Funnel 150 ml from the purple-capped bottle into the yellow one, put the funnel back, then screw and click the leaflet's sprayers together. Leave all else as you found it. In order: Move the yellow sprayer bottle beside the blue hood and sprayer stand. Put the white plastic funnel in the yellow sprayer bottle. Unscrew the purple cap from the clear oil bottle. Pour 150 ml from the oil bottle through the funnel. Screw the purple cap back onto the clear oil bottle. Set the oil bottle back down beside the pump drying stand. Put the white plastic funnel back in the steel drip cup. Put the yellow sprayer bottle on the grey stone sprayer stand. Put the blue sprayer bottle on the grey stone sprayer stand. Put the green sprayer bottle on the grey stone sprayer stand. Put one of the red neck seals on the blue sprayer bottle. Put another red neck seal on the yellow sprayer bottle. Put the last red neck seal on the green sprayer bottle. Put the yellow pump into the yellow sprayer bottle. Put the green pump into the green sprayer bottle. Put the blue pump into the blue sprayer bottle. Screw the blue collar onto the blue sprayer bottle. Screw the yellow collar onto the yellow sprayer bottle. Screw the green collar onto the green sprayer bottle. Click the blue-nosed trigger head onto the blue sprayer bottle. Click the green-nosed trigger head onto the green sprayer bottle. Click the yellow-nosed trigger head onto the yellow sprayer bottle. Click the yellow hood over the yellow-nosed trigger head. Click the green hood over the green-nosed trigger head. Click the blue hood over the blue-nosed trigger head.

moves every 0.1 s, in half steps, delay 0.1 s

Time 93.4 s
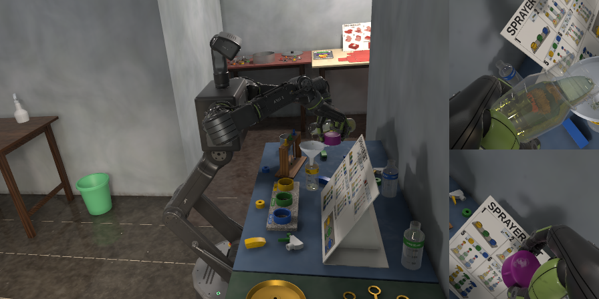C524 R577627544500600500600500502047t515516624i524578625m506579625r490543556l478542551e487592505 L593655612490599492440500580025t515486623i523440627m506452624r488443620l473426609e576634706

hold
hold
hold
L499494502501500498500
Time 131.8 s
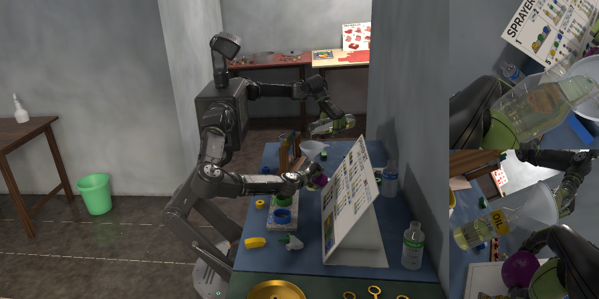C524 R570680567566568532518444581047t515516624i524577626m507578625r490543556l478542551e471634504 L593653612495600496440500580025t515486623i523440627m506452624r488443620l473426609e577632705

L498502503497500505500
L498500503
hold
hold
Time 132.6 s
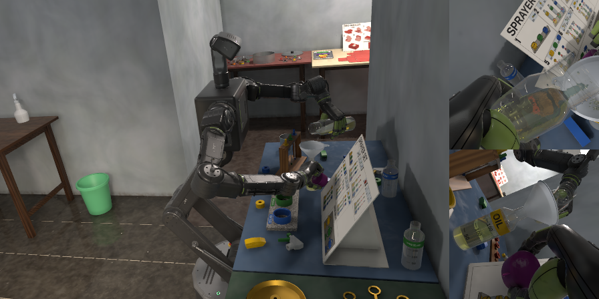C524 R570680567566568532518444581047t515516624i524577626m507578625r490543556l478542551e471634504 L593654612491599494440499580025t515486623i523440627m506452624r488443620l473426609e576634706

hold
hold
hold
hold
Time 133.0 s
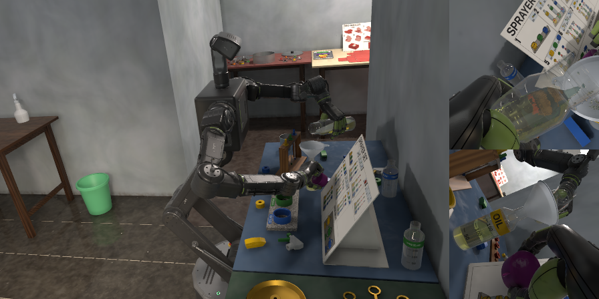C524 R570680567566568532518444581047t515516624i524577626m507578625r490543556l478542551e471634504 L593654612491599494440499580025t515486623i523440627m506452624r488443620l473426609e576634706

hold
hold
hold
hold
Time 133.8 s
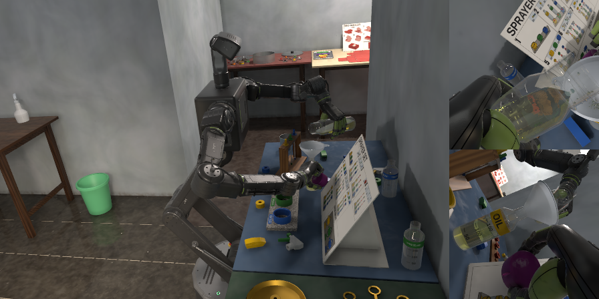C524 R570680567566568532518444581047t515516624i524577626m507578625r490543556l478542551e471634504 L593654612491599494440499580025t515486623i523440627m506452624r488443620l473426609e576634706

hold
hold
hold
hold
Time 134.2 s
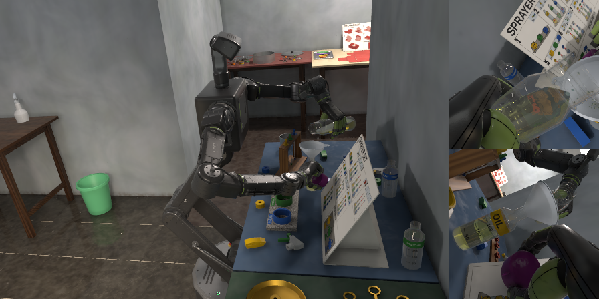C524 R570680567566568532518444581047t516515624i524577626m507578625r490543556l478542551e471634504 L593654612491599494440499580025t515486623i523440627m506452624r488443620l473426609e576634706

hold
hold
hold
hold
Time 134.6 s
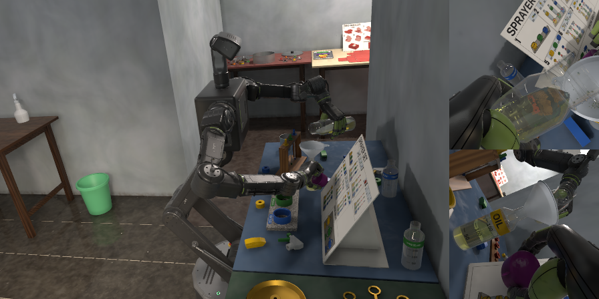C524 R570680567566568532518444581047t516515624i524577626m507578625r490543556l478542551e471634504 L593654612491599494440499580025t515486623i523440627m506452624r488443620l473426609e576634706

hold
hold
hold
hold
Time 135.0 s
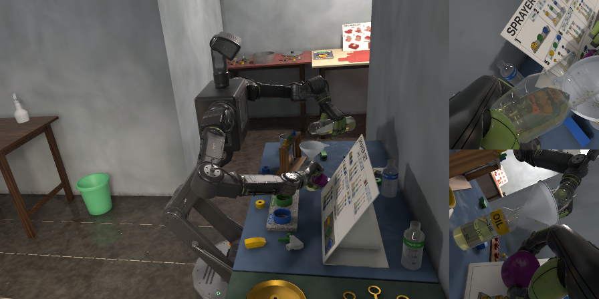C524 R570680567566568532518444581047t516515624i524577626m507578625r490543556l478542551e471634504 L593654612491599494440499580025t515486623i523440627m506452624r488443620l473426609e576634706

hold
hold
hold
hold
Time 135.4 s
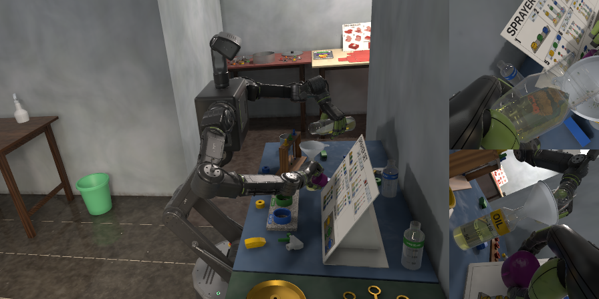C524 R570680567566568532518444581047t516515624i524577626m507578625r490543556l478542551e471634504 L593654612491599494440499580025t515486623i523440627m506452624r488443620l473426609e576634706

hold
hold
hold
hold
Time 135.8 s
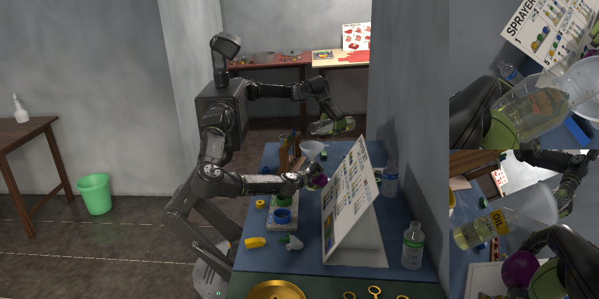C524 R570680567566568532518444581047t516515624i524577626m507578625r490543556l478542551e471634504 L593654612491599494440499580025t515486623i523440627m506452624r488443620l473426609e576634706

hold
hold
hold
hold
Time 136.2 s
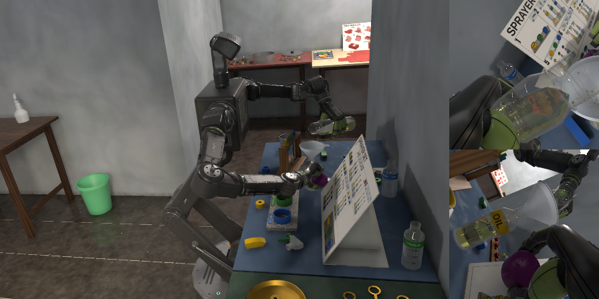C524 R570680567566568532518444581047t516515624i524577626m507578625r490543556l478542551e471634504 L593654612491599494440499580025t515486623i523440627m506452624r488443620l473426609e576634706

hold
hold
hold
hold
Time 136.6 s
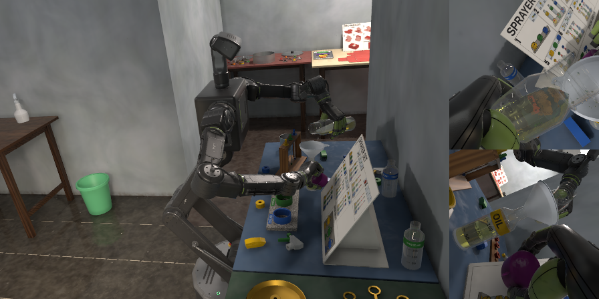C524 R570680567566568532518444581047t516515624i524577626m507578625r490543556l478542551e471634504 L593654612491599494440499580025t515486623i523440627m506452624r488443620l473426609e576634706

hold
hold
hold
hold
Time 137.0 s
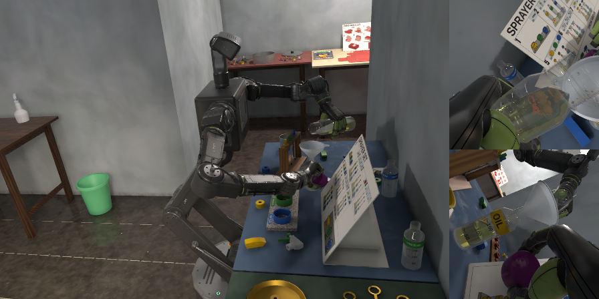C524 R570680567566568532518444581047t516515624i524577626m507578625r490543556l478542551e471634504 L593654612491599494440499580025t515486623i523440627m506452624r488443620l473426609e576634706

hold
hold
hold
hold
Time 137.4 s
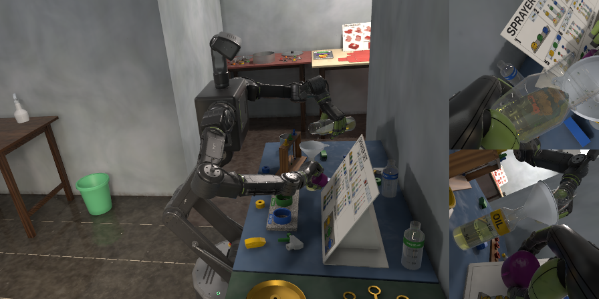C524 R570680567566568532518444581047t516515624i524577626m507578625r490543556l478542551e471634504 L593654612491599494440499580025t515486623i523440627m506452624r488443620l473426609e576634706

hold
Rt503541487m499479494
hold
hold
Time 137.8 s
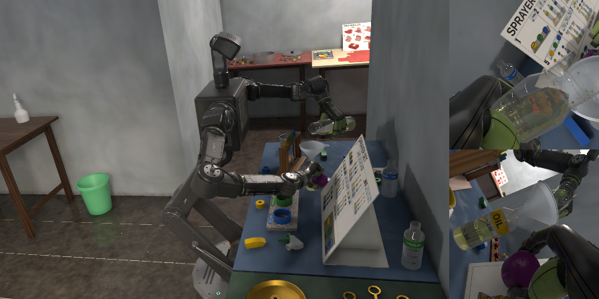C524 R570680567566568532518444581047t515516624i524577626m506578625r490543556l478542551e471634504 L593654612491599494440499580025t515486623i523440627m506452624r488443620l473426609e576634706

hold
hold
hold
hold
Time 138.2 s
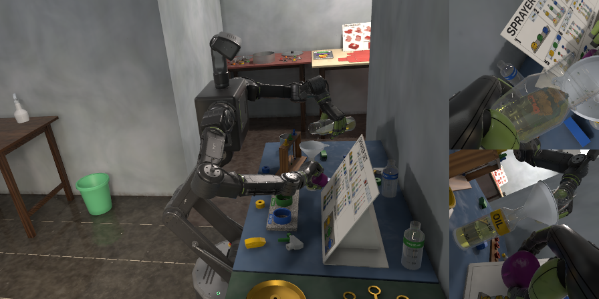C524 R570680567566568532518444581047t515516624i524577626m506578625r490543556l478542551e471634504 L593654612491599494440499580025t515486623i523440627m506452624r488443620l473426609e576634706

hold
hold
hold
hold
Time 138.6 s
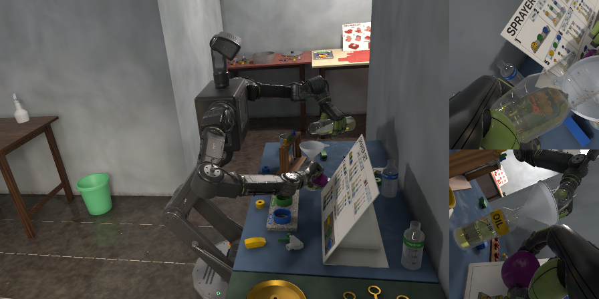C524 R570680567566568532518444581047t515516624i524577626m506578625r490543556l478542551e471634504 L593654612491599494440499580025t515486623i523440627m506452624r488443620l473426609e576634706

hold
hold
hold
hold
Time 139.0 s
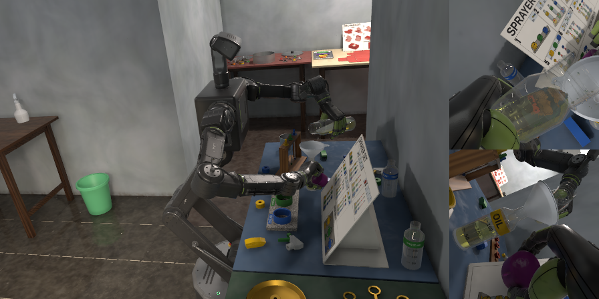C524 R570680567566568532518444581047t515516624i524577626m506578625r490543556l478542551e471634504 L593654612491599494440499580025t515486623i523440627m506452624r488443620l473426609e576634706

hold
hold
R502486497501496506500e506498499 L497508501492500509500
R506472492503492514500e512490496 L496520499485500519500
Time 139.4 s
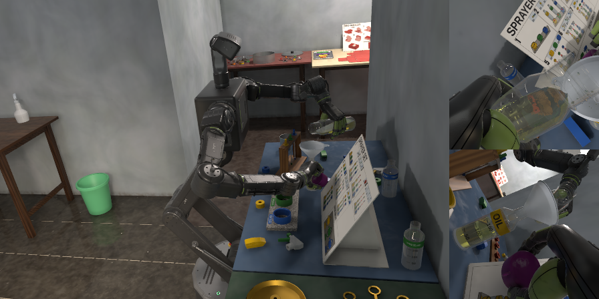C524 R570680567565568533518444581047t515516624i524577626m506578625r490543556l478542551e471634504 L592654612491599493440500580025t515486623i523440627m506452624r488443620l473426609e576634706

R511452481505490528500e519482494 L496522499484500520500
R514434473506486541500e533482494 L496518499484500520500
R513422467505488549500 L494514498483500522500
R513418467501496552500 L494510498484500520500
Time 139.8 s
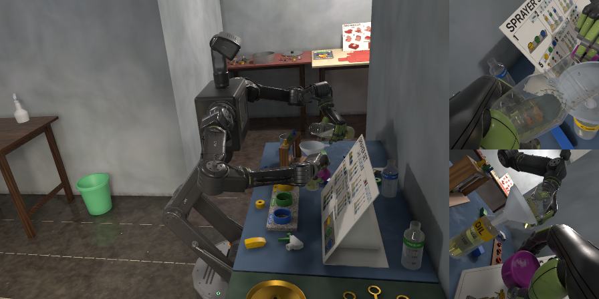C524 R572669563545580541523446581047t515516624i524577626m506578625r490543556l478542551e475631503 L591659611474595481440500580025t515486623i523440627m506452624r488443620l473426609e573640709

R513420470491510552500 L491508499484498520500
R511424476483522549500 L489506498484498520500
R511428481481530545500 L491506499484500520500
R511430481479536541500 L492504497484500520500
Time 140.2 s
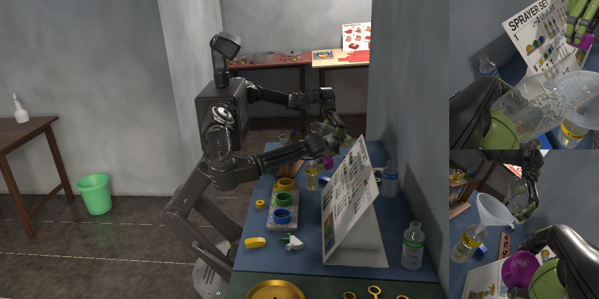C524 R574654556515594531547466581047t515516624i524577626m506578625r490543556l478542551e485628502 L589661609460586469439500579025t515486623i523440627m506452624r488443620l473426609e570646711

R508436481480542532500 L492504497484500520500
R507442483484548523500 L492504497484500520500
R503450485487554515500 L488504497485500519500
R502454487489558509500 L487500498486500517500
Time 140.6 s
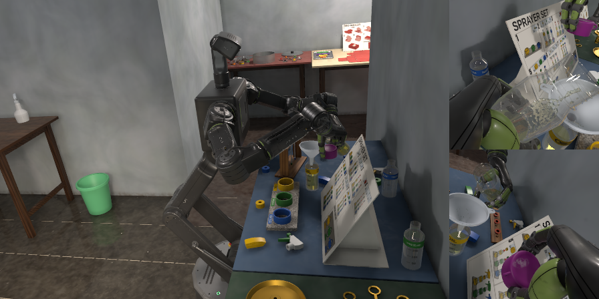C524 R576641550501599515576490564047t515516624i524577626m506578625r490543556l478542551e492623502 L587662608447574459439501579025t515486623i523440627m506452624r488443620l473426609e567652712

R502454487489560505500 L487494508488500514500
R503454488488558504500 L489486519488500514500
R504458491489554502500e522476503 L483478535481500524500
R504462491491550503500 L474472548473500535500
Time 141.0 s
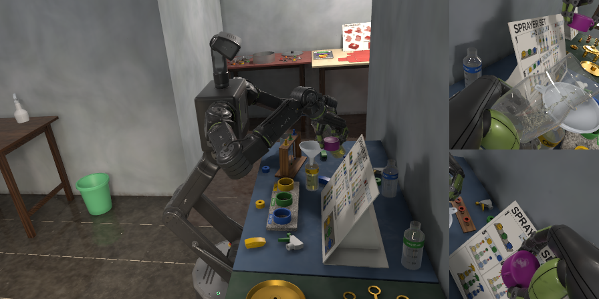C524 R577632546501600505596498526047t515516624i524577626m506578625r490543556l478542551e494619502 L584661609438562451439501579025t515486623i523440627m506452624r488443620l473426609e564656713

R499472494493536503500 L469468559466502542500
R496484499496522502500 L465466561464502546500
R497490515499498502500 L465464558465500544500
R500492532499476502500 L469468552470500540500
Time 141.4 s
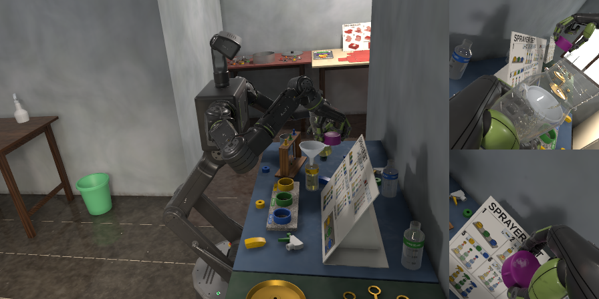C524 R577627545500600501600500504047t515516624i524577626m506578625r490543556l478542551e498615503 L577652621424526441439502579025t515486623i523440627m506452624r488443620l473426609e553664722

R502492550500458500500 L478476539477502530500
R503490563500446500500 L486486524485502519500e479512512
R501488569500440500500 L492492512
R500488570500438500500
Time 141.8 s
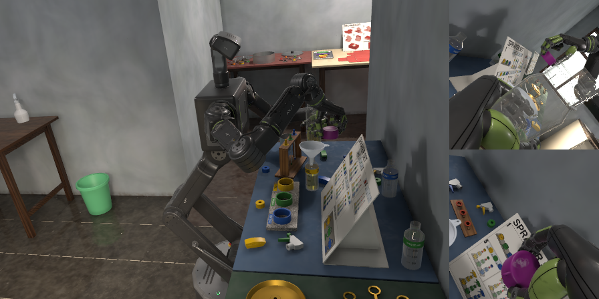C524 R577626556499600501593500536047t515516624i524577626m506578625r490543556l478542551e503616505 L573648628421501439439502579025t514486623i523440627m506453624r488443620l473426609e544669727

R500488570500438500500e548500518 L499496502500500500500
R500488570500440500500e553496522 L497498501
R501488569501440498500
R500488570500438500500
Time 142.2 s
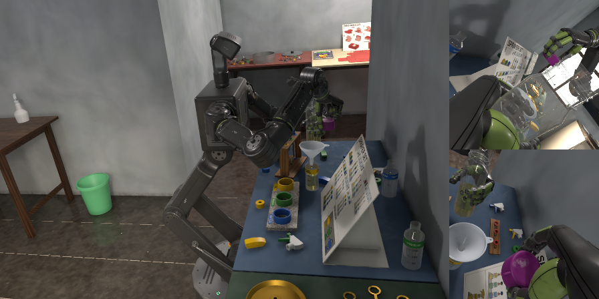C524 R578623571499600500567500574047t515516624i524577626m506578625r490543556l478542551e514616509 L573647628421500439439502579025t514486623i523440627m506453624r488443620l473426609e544669728

R500488570500440500500e565494540
R502488572500440500500e562490545 Le502496501
R502488572500440500500e563494550
R500490570500440500500e566494560 Le502496501
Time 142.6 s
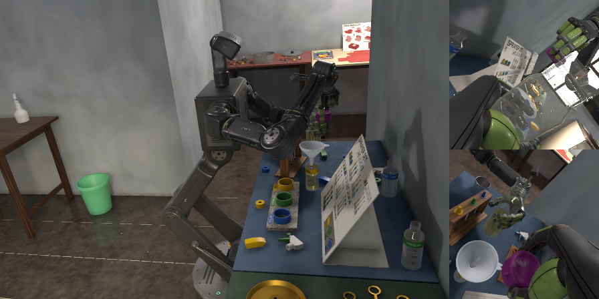C524 R578621586499600500527500596047t515516624i524577626m506578625r490543556l478542551e528615518 L573647628421501439439502579025t514486623i523440627m506453624r488443620l473426609e544669728

R501488569502440501500
R501490569502440501500
R501488569501440498500
R499488569501440498500
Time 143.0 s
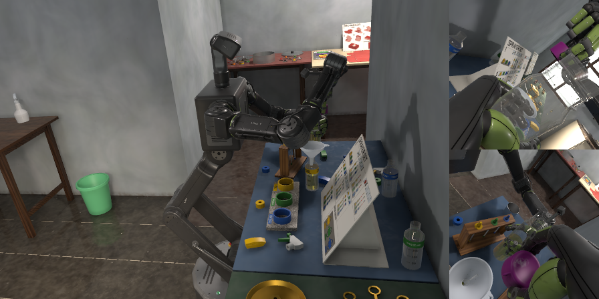C524 R579619601498600500482500598047t515516624i524577626m506578625r490543556l478542551e542613532 L573647628421500439439502579025t514486623i523440627m506453624r488443620l473426609e544668728

R499488569500440500500e542460580
R500488570500440500500e530438576
R499486569500438500500e524432585
R500486568501438498500e520436594
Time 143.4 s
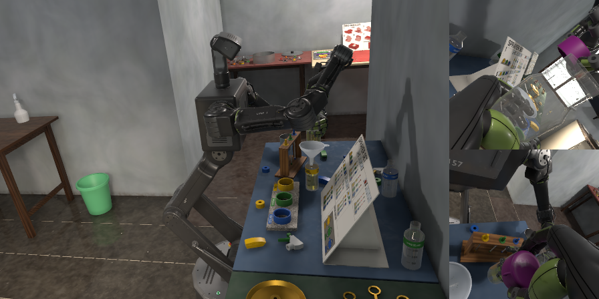C524 R579617617498600500440499580047t515516624i524577626m506578625r490543556l478542551e551605550 L573647628421500439439502579025t514486623i523440627m506453624r488443620l473426609e544669728

R501490566501442498500e515446602
R500490563500444500500e506448608
R497492554500452500500e493438599
R497490539501464498500e479428580
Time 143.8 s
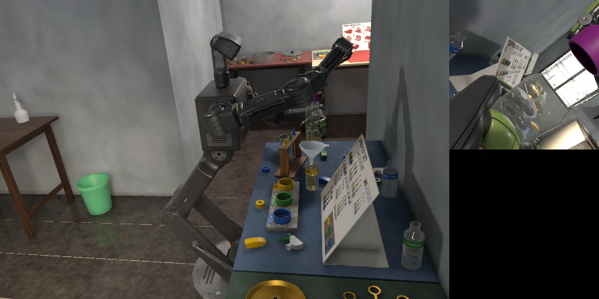C524 R580615631498600499412498547047t515516624i524577626m506578625r490543556l478542551e554592571 L573647628421500439439502579025t514486623i523440627m506453624r488443620l473426609e544669728

R498492518499482497500e482454548
Re492484519
R498500496501500498500
hold
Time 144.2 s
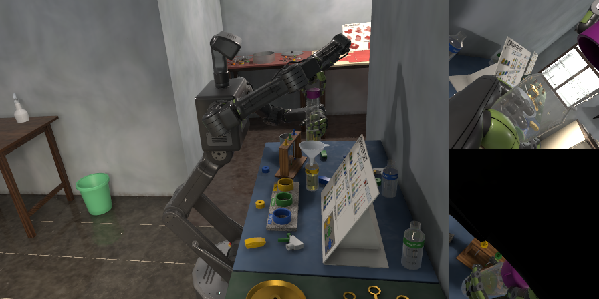C524 R580614635499600498407499536047t515516624i524577626m506578625r490543556l478542551e551582582 L573647628421500439439502579025t514486623i523440627m506453624r488443620l473426609e544669728

hold
hold
R494498498 L496498499
R493498495 L495498497
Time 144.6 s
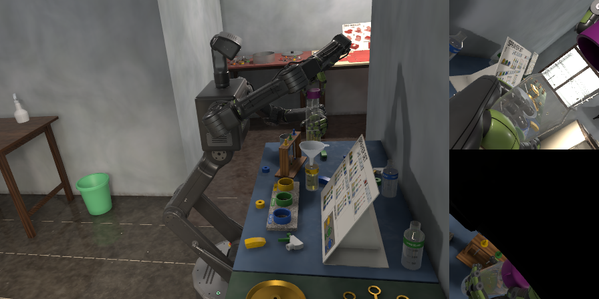C524 R580614635499600499407500537047t515516624i524577626m506578625r490543556l478542551e551582582 L573647628421500439439502579025t514486623i523440627m506453624r488443620l473426609e544669728

R495498494
hold
L497498498
hold
